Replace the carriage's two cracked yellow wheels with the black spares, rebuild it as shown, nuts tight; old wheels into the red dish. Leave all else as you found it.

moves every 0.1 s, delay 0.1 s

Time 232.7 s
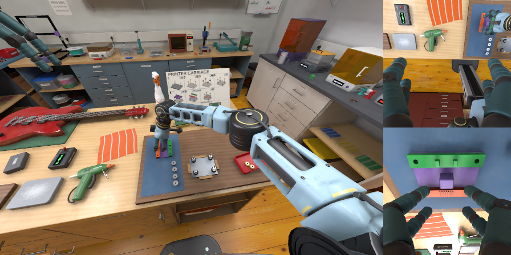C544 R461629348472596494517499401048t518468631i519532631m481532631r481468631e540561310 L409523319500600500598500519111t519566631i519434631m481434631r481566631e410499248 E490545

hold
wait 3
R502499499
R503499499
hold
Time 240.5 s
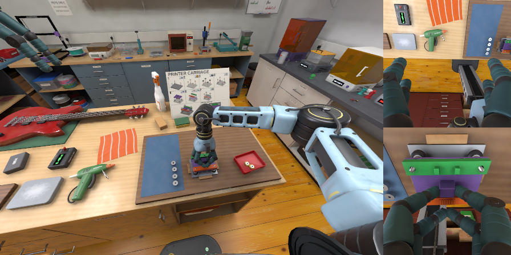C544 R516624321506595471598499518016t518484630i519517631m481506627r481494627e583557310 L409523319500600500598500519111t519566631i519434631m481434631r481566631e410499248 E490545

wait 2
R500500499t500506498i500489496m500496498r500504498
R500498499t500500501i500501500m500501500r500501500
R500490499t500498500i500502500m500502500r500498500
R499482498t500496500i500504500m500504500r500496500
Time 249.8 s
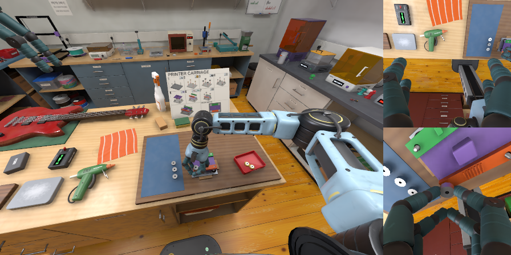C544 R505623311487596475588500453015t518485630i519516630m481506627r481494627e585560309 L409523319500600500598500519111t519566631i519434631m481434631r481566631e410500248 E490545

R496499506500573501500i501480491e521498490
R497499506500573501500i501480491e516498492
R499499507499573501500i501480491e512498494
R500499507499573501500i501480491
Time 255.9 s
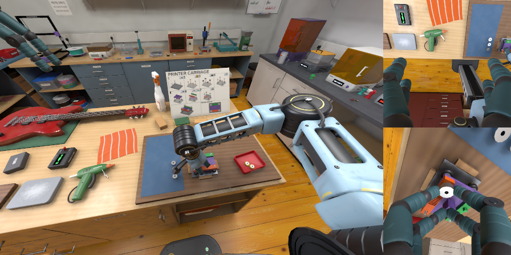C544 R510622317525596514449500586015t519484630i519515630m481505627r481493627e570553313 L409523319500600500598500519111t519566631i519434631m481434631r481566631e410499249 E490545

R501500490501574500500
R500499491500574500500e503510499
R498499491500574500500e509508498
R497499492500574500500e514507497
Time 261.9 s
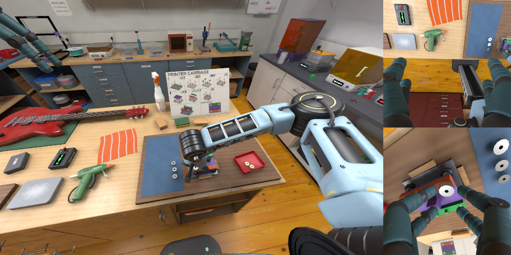C544 R507623319508596528404500528029t519478631i519522631m481522631r481477631e576550312 L409523319500600500598500519111t519566631i519434631m481434631r481566631e409500248 E490545

hold
hold
R501500499500498500500t500505500i500495500m500491500r500505500
R501500499500497500500
Rt500505500i500495500m500496500r500505500
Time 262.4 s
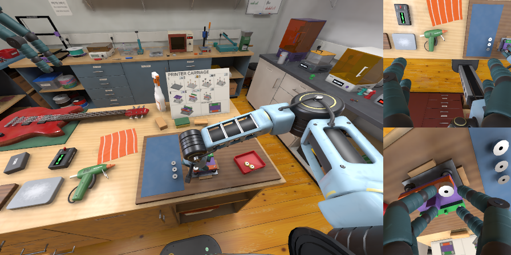C544 R507623319508596528404500527027t519479631i519521631m481521631r481478631e576550312 L409523319500600500598500519111t519566631i519434631m481434631r481566631e409500248 E490545

R501500499t500505500i500495500m500496500r500505500
Rt500501500i500495500r500505500
R501500499500503500500t500503499i500495499m500495499r500504499
R503500498500523501500t500508496i500488494m500489495r500511495
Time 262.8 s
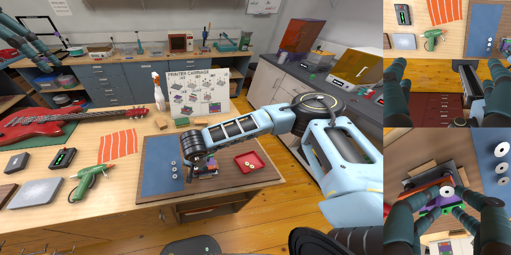C544 R507623319508596528403500525018t519483631i519517631m481514631r481485631e576550312 L409523319500600500598500519111t519566631i519434631m481434631r481566631e409500248 E490545

R505501496500546501500t500513495i500481491m500483492r500517492
R506500495500564500500t500513494i500480490m500485492r500515492
R506500493500571500500t500514495i500480491m500489495r500511495
R505500492501574500500
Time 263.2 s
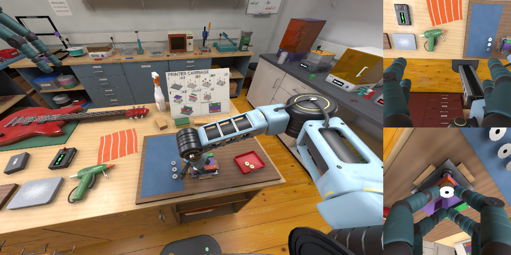C544 R509623318517596523421500561015t519484630i519515630m481505627r481493627e573552312 L409523319500600500598500519111t519566631i519434631m481434631r481566631e409500248 E490545

R504500491501575500500
R502500490500575499500
R500499490500575500500
R498500491500575500500e505508499
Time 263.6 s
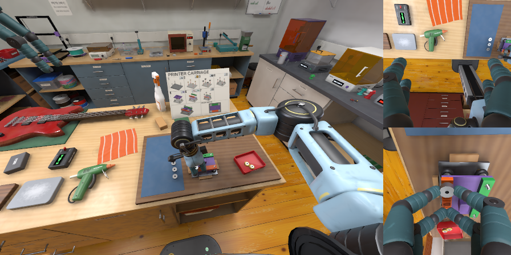C544 R510623315529596499503500600015t518485630i519516630m481505627r481493628e570557313 L409523319500600500598500519111t519566631i519434631m481434631r481566631e410500248 E490545

R497500492500575500500
R495500493500575500500
R494500494500576500500
R494500496500576500500
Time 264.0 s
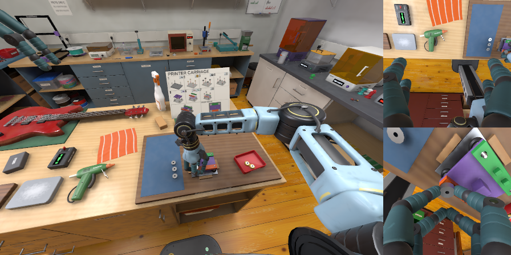C544 R509622312518596478578500563015t518485630i519516630m481505627r481493628e575558312 L409522319500600500598500519111t519566631i519434631m481434631r481566631e410499249 E490545

R493500497500575500500
R493500499500575500500
R493500501499575500500
R494500503499576501500
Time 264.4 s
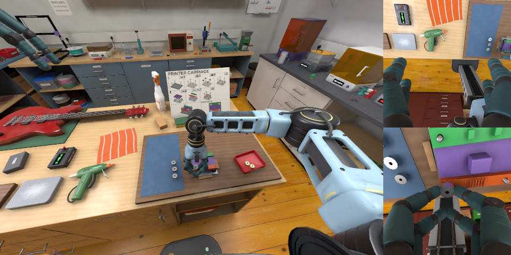C544 R506622311495596472599500483015t518485630i519516630m481505627r481493628e584560309 L409522319500600500598500519111t519566631i519434631m481434631r481566631e410499249 E490545

R495500504500576501500
R496500505500576501500e523496489
R497500506500575501500e518495491
R499500507500575501500e513497493
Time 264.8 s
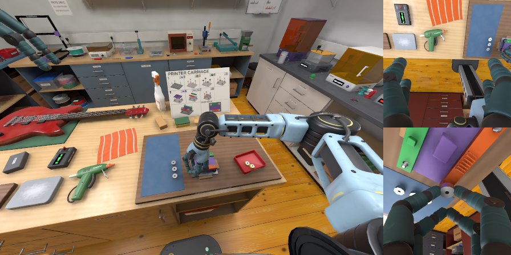C544 R503622313476596486551500414015t518485630i519516630m481505627r481493628e592560306 L409523319500600500598500519111t519566631i519434631m481434631r481566631e410499249 E490545

R500500507500575501500
R502500507500575501500
R503499507500575501500
R505499506501575501500
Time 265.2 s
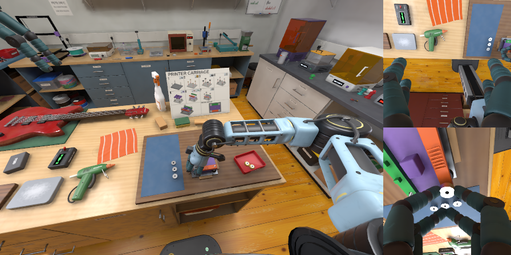C544 R503623316472596506479500402015t518485630i519516630m481505627r481493628e594561305 L409523319500600500598500519111t519566631i519434631m481434631r481566631e410500249 E490545

R506499505501572501500e482507508
R505499503501552501500
R503500501501529501500
hold
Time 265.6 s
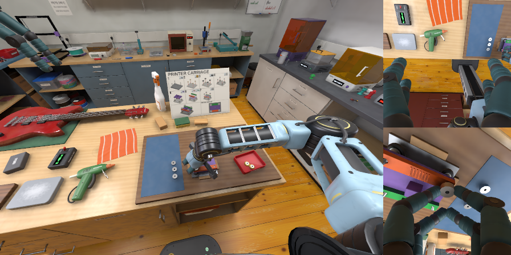C544 R504623318484596524416500445015t518485630i519516630m481505627r481493628e589563307 L409523319500600500598500519111t519566631i519434631m481434631r481566631e410500249 E490545

hold
hold
hold
R500499499500498500500t500507497i500489496m500495497r500505497
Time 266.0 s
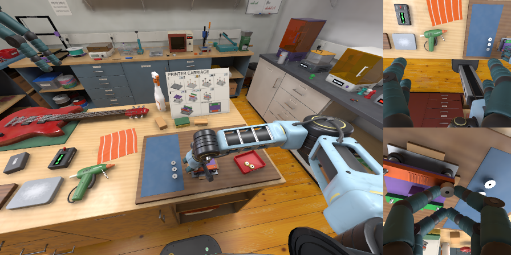C544 R505623319486595526411500454015t518485630i519516630m481505627r481493628e588563307 L409523319500600500598500519111t519566631i519434631m481434631r481566631e410500249 E490545

R499498499500493500500t500501500i500501500m500499500r500499500
R498497497500474500500t500498500i500502500m500502500r500498500
R497496495500452500500t500496500i500504500m500504500r500496500
R496496493500437500500t500493500i500506500m500511501r500492501
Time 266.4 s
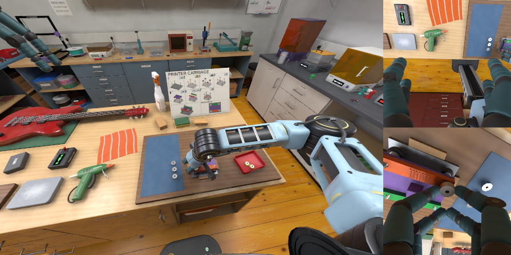C544 R504622318481596522425500434020t519482631i519518631m481507628r481491628e591562306 L409523319500600500598500519111t519566631i519434631m481434631r481566631e410500249 E490545

R497497492500430500500t500493500i500506500m500513502r500490502e514491494
R498498492500427500500t500497500i500502500m500511502r500491502e508492497
R499499492500426501500m500508502r500493502e501495500
R500499491500426501500t500501500e495499503
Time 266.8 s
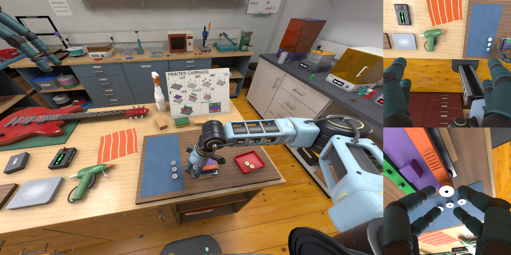C544 R503622315472596504486500401030t519476631i519523631m481519630r481481630e593561305 L409523319500600500598500519111t519566631i519434631m481434631r481566631e409500249 E490545

R502499491500426501500r500497501e489500506
R503499492500426501500e483500509
R505499493500426501500
R506499494500425501500
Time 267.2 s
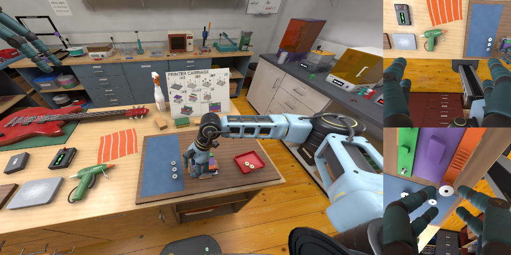C544 R504622312480596479571500430029t519477631i519522631m481522631r481478631e589560307 L409523319500600500598500519111t519566631i519434631m481434631r481566631e409500248 E490545

R507499495500425500500
R508499496500426500500
R509499498500426500500
R509500500500426500500
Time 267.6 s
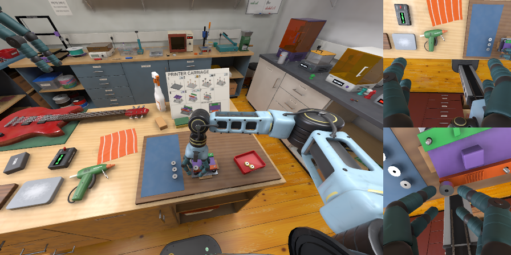C544 R506622311499596471600500497029t519477631i519522631m481522631r481478631e582560310 L409523319500600500598500519111t519566631i519434631m481434631r481566631e410500248 E490545

R508500502500426500500
R507500503500426499500e475490507
R506499505500426500500
R505499506500426499500
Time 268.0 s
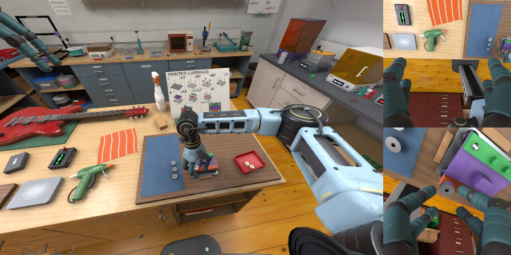C544 R509622312521596480569500572029t519477631i519522631m481522631r481478631e574559312 L409523319500600500598500519111t519566631i519434631m481434631r481566631e410499248 E490545

R504499507501426499500
R502499507501426500500
R501499507500426500500
R499499507500427499500
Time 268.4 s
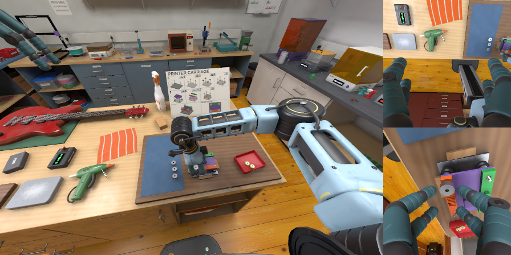C544 R511621315529596503492499600029t519477631i519522631m481522631r481478631e570555313 L409522319500600500598500519111t519566631i519434631m481434631r481566631e410499249 E490545

R497500506500427499500
R495501505500426499500
R495502504500430499500
R496502502500449500500
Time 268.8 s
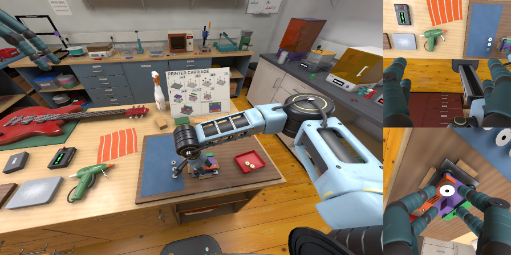C544 R509621318515596525415500553029t519477631i519522631m481522631r481478631e574551312 L409522319500600500598500519111t519566631i519434631m481434631r481566631e410499249 E490545

R498501501500472500500
hold
hold
hold
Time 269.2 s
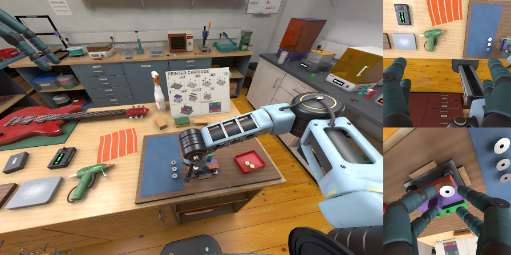C544 R508622319509596528405500531029t519477631i519522631m481522631r481478631e576550312 L409522319500600500598500519111t519566631i519434631m481434631r481566631e410499249 E490545

hold
R501500499500498500500t500510500i500491500m500496500r500505500
R500500499500496500500
Rt500505500i500496500m500496500r500505500
Rt500499500i500501500m500496500r500505500
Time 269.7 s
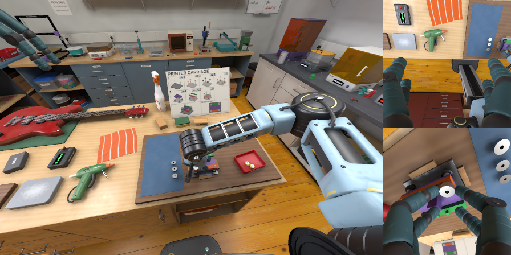C544 R508622319508596528404500528017t519484631i519517631m481519631r481482631e577550312 L409522319500600500598500519111t519566631i519434631m481434631r481566631e410499249 E490545

Rm500496501r500505500
R501500499500504500500m500496501
R503500498500523500500t500504499i500494499m500497499r500504499
R505500497500546500500t500510496i500486495m500490495r500510495e484504504
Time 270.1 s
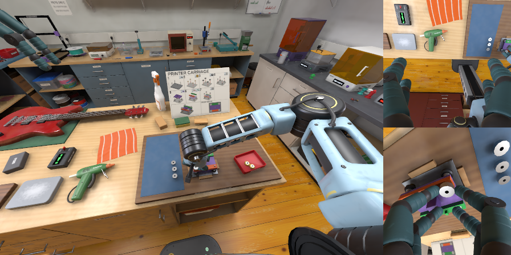C544 R508622319509596528405500530020t519482631i519518631m481515631r481487631e576550312 L409522319500600500598500519111t519566631i519434631m481434631r481566631e410499249 E490545

R506500495501563500500t500514494i500480491m500483491r500517491
R506500493501571500500t500514494i500479490m500485492r500516492
R505500492501574500500t500514495i500479491r500511495
R503499491500575500500m500490495
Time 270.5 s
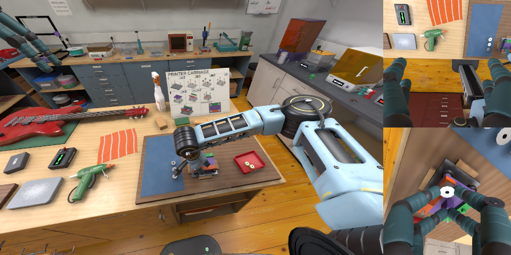C544 R510623318523596518437500577015t518485630i519516631m481506627r481495627e571553313 L409523319500600500598500519111t519566631i519434631m481434631r481566631e410500249 E490545

R502500490500575500500
R500500491500575500500
R499500491500575500500
R497500492500575500500
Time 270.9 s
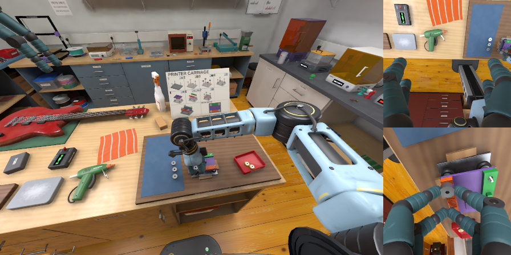C544 R510623314529596495517500599015t518485630i519516631m481507627r481495627e570557313 L409523319500600500598500519111t519566631i519434631m481434631r481566631e410500248 E490545

R496500493500575500500e517507496
R495500494500575500500
R494500496500575500500
R493500497500575500500
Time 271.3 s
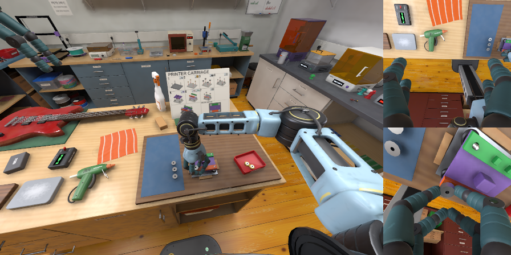C544 R508623311512596474590500543015t518485631i519516631m481507627r481495627e577561311 L409523319500600500598500519111t519566631i519434631m481434631r481566631e410500249 E490545

R493500499500575500500
R493500501500575500500
R494500503500575501500
R495500504500575501500e525498489
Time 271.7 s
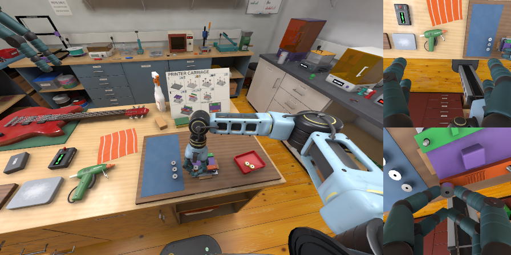C544 R505623311492596473596500471015t518485631i519516631m481507627r481495627e584562309 L409523319500600500598500519111t519566631i519434631m481434631r481566631e410500248 E490545

R496500505500575501500
R497499506500575501500
R499499507500575501500
R500500507500575501500
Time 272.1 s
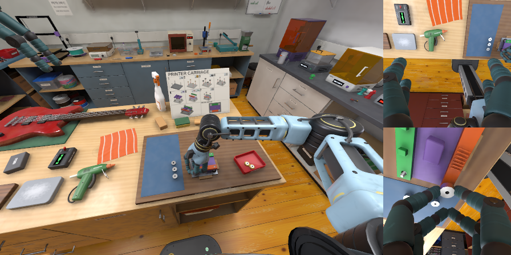C544 R503623314474596489541500409015t518485631i519516631m481507627r481495627e592561306 L409523319500600500598500519111t519566631i519434631m481434631r481566631e410500249 E490545

R502500507500575502500
R504499506500574501500
R505499506501575501500e487506506
R506499505501571501500e481506508
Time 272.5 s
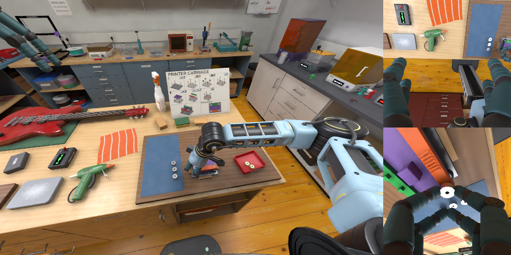C544 R503623317474596512458500409015t518485631i519516631m481507627r481495627e593563305 L409523319500600500598500519111t519566631i519434631m481434631r481566631e410500249 E490545

R504499503501552501500
hold
hold
hold
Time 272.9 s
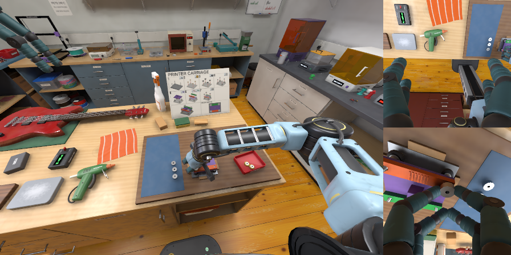C544 R504623319486596526412500453015t518485631i519516631m481507627r481495627e588565307 L409523319500600500598500519111t519566631i519434631m481434631r481566631e409500249 E490545

R500500499501501500500
hold
hold
hold
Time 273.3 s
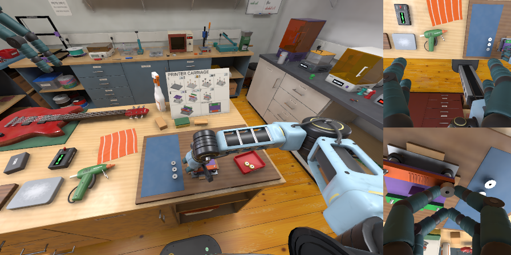C544 R504623319487595527411500454015t518485631i519516631m481507627r481495627e588565307 L409523319500600500598500519111t519566631i519434631m481434631r481566631e409500249 E490545

R500499499500498500500t500507498i500489496m500495498r500505498
R500498499500493500500t501500500i500501500m500501500r500501500
R498497497500472500500t500498500i500502500m500502500r500498500
R496496495500450500500t500496500i500504500m500504500r500496500
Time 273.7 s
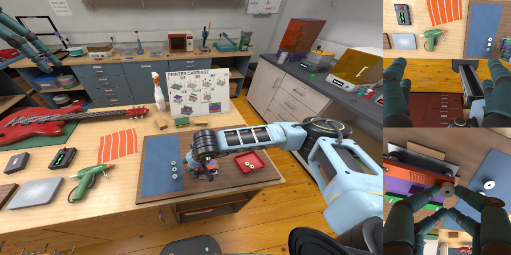C544 R504623318484596525416500446018t519483631i519518631m481509628r481494628e589564306 L409523319500600500598500519111t519566631i519434631m481434631r481566631e409500249 E490545

R496496493500433500500t499494500i500506500m500508501r500489501
R497497492500426500500t500493500i500505500m500510502r500488502
R498498491500424500500t500497500i500502500m500509503r500489503e506492498
R499499491500423500500m500507502r500492502e499493502
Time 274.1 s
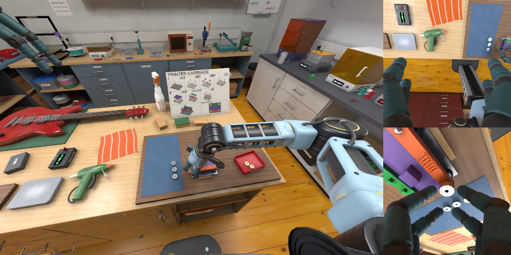C544 R503622316473596509469500405030t518477631i519523631m481516629r481484629e593563305 L409523319500600500598500519111t519566631i519434631m481434631r481566631e409500249 E490545

R500499492500423501500
R502499491500422501500m500503501
R504499492500422501500
R506499492500422500500
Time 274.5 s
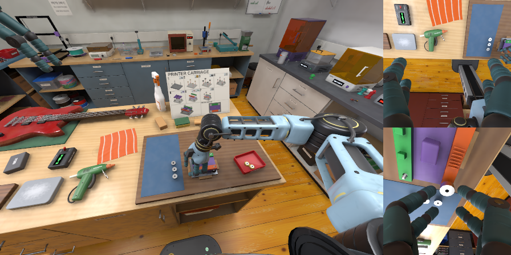C544 R503622313478596483562500421029t518477631i519523631m481522631r481478631e590561306 L409523319500600500598500519111t519566631i519434631m481434631r481566631e410500249 E490545

R507499494500422500500
R508499496500422500500
R509499498499422500500
R509500499499422500500
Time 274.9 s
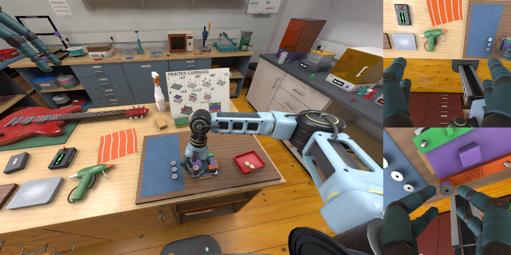C544 R506622311499596471600500498029t518477631i519523631m481522631r481478631e581561310 L409523319500600500598500519111t519566631i519434631m481434631r481566631e410499248 E490545

R509500501500422499500e470492509
R508500503500422499500
R507501505500422499500
R505502506500427500500
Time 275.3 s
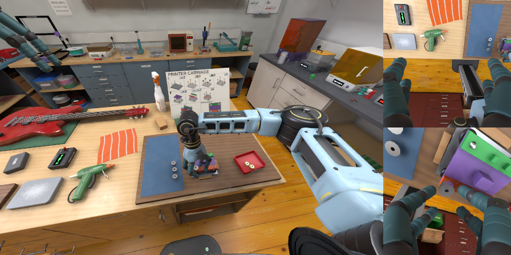C544 R509622312520596479573500569029t518477631i519523631m481522631r481478631e574559312 L409523319500600500598500519111t519566631i519434631m481434631r481566631e410499248 E490545

R504502504500447500500
hold
R502500500500488500500
hold
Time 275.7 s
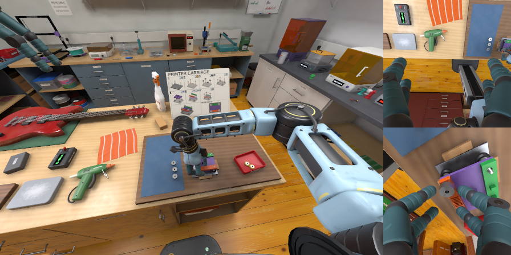C544 R510623314528596493524500597029t518477631i519523631m481522631r481478631e570557313 L409523319500600500598500519111t519566631i519434631m481434631r481566631e410500249 E490545

hold
hold
hold
R500499499500498500500t500511500i500489500m500489500r500510501
R500500499500497499500t500508497i500488496m500488496r500511497
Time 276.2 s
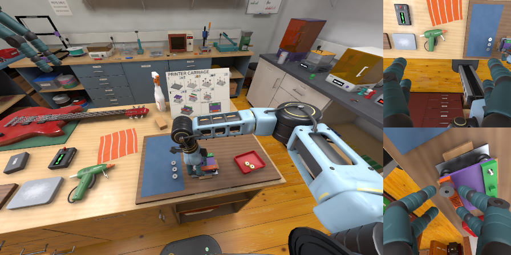C544 R510623314528596494523500597025t518480631i519520631m481520631r481480631e570557313 L409523319500600500598500519111t519566631i519434631m481434631r481566631e410500249 E490545

R501500499500497499500t500503500i500496500m500496500r500503500
Rt500502499i500497499m500497499r500503499
Rt500515495i500478491m500481492r500519492
R500499499500504500500t500526487i500463477m500465478r500535478
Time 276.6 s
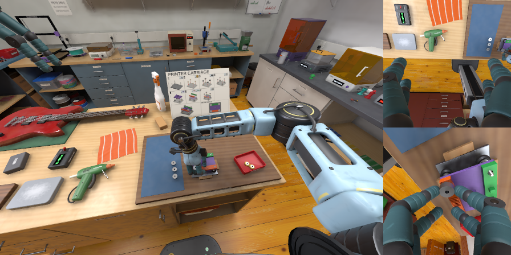C544 R510623314529595494520500598016t518484630i519516631m481510629r481490629e570557313 L409523319500600500598500519111t519566631i519434631m481434631r481566631e410500248 E490545

R499500497500524501500t500530482i500457468m500463471r500537471
R498500494500547501500m500468474r500532474
R497500493501565501500i500457467
R496500493500573500500t500529483
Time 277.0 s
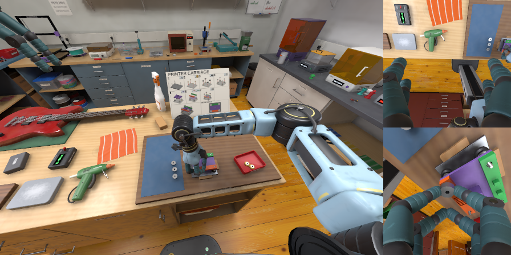C544 R509623313524596483558500582013t518486629i519515630m481504627r481495627e572559312 L409523319500600500598500519111t519566631i519434631m481434631r481566631e410500248 E490545

R494500495500576500500e520505495
R493500496500577500500
R493500498500577500500
R493500500500577500500
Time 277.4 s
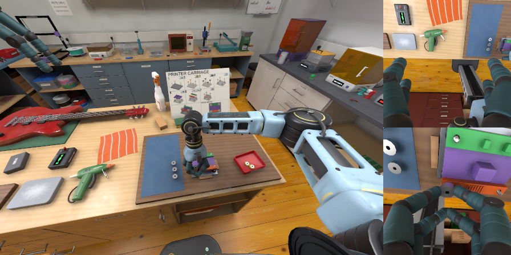C544 R507623311506596472598499520013t518486630i519515630m481504627r481495627e577561311 L409523319500600500598500519111t519566631i519434631m481434631r481566631e410500249 E490545

R493500502500577501500
R494500503500577501500
R495500504500577501500
R496500506500577501500
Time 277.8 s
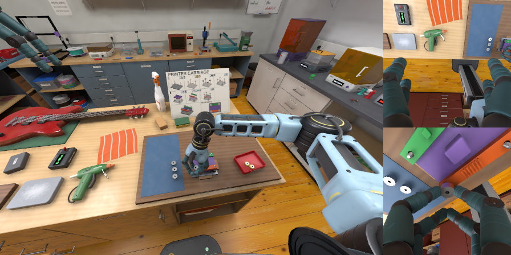C544 R503623312480596480571500429013t518486630i519515630m481504627r481495627e589562307 L409523319500600500598500519111t519566631i519434631m481434631r481566631e410500249 E490545

R498500507500577501500
R499500507500575501500e512498494
R500500505500563502500
R501500504501547501500
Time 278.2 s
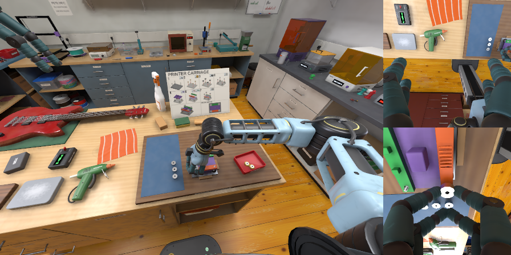C544 R502623315472596499504500400013t518486630i519515630m481504627r481495627e593562305 L409523319500600500598500519111t519566631i519434631m481434631r481566631e410500249 E490545

R501500502501530501500
hold
R500500499500500500500
R500499497500489500500
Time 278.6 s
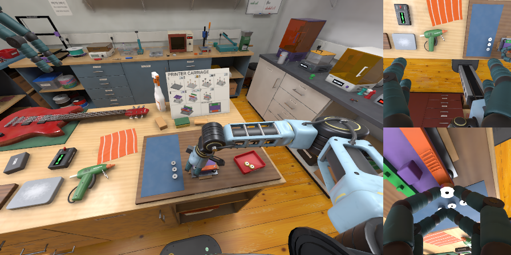C544 R503623316472596508472500404013t517485630i519515630m481504627r481495627e593562305 L409523319500600500598500519111t519566631i519434631m481434631r481566631e410500249 E490545

R500499497500488500500
hold
hold
R500499498500499500500
